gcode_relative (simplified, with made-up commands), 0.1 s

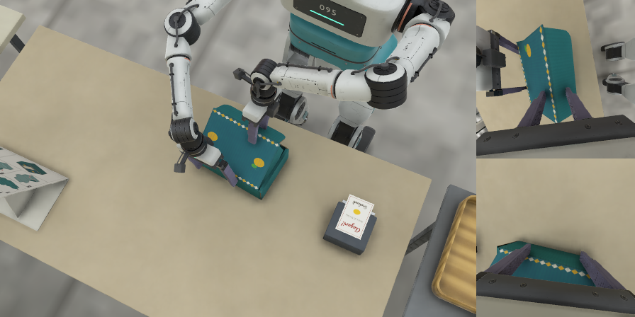R 586 -117 843, 1 26 -97, -1 -97 -26, 128. L 441 -48 947, 22 0 -98, -98 1 -22, 52. Base. Camera 908 286 2275, -26 -24 -94, -52 85 -7

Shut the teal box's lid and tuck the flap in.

T2 G91 G1 X1.3 Y1.0 Z-1.4 A0.1 B-3.2 C0.0 S47.6
